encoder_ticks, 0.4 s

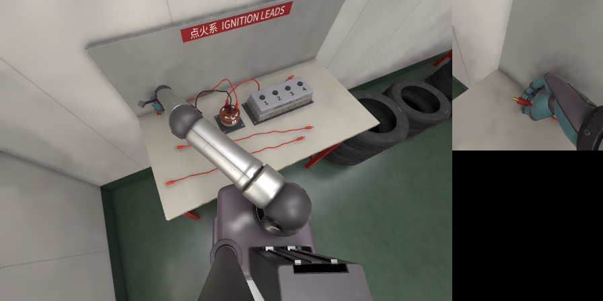R joints -48 84 -26 39 53 27 -19, 625 522 58, -9 13 -99, 82 57 0, 11, tips 14 33 125, 23 57 126, 6 59 125, -11 43 56, -22 42 51. Torso joints 825. Base. Camera 4 156 838, 43 -1 -90, -2 -100 0
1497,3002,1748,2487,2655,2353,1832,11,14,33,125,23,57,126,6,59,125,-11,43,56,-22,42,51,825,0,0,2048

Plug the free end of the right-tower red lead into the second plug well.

1494,2970,1759,2528,2657,2348,1811,0,17,51,119,22,47,123,6,53,122,-11,43,56,-22,42,51,825,0,0,2048
